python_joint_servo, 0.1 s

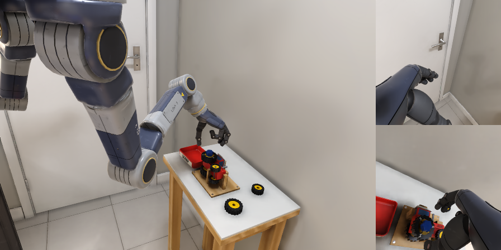R joints -24 24 0 86 -30 -89 52, 530 -105 161, -1 0 -100, 84 -55 0, 65, tips 15 6 124, 24 85 125, 6 88 125, -10 40 66, -21 39 60. L joints 100 40 -21 132 68 -109 49, 307 420 435, 55 -35 -76, -58 -81 -5, 96, tips 15 12 123, 21 -106 124, 4 -106 125, -13 -107 122, -28 -104 102. Torso joints 607. Base. Camera -68 -589 579, 64 64 -42, 73 -68 5
right.servo_j([-0.413, 0.422, -0.008, 1.504, -0.527, -1.546, 0.906])
right.gripper.move(0.065)
right.move_thumb(0.015, 0.006, 0.124)
right.move_index(0.024, 0.085, 0.125)
right.move_middle(0.006, 0.088, 0.125)
right.move_ring(-0.010, 0.040, 0.066)
right.move_little(-0.021, 0.039, 0.060)
left.servo_j([1.737, 0.701, -0.369, 2.310, 1.178, -1.904, 0.849])
left.gripper.move(0.096)
left.move_thumb(0.015, 0.012, 0.123)
left.move_index(0.021, -0.106, 0.124)
left.move_middle(0.004, -0.106, 0.125)
left.move_ring(-0.013, -0.107, 0.122)
left.move_little(-0.028, -0.104, 0.102)
torso.move(0.607)
base.move(0.000, 0.000, 0.000)

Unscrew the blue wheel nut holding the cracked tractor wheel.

right.servo_j([-0.410, 0.393, -0.007, 1.480, -0.528, -1.496, 0.931])
right.gripper.move(0.043)
right.move_thumb(0.015, 0.018, 0.124)
right.move_index(0.024, 0.073, 0.125)
right.move_middle(0.006, 0.076, 0.125)
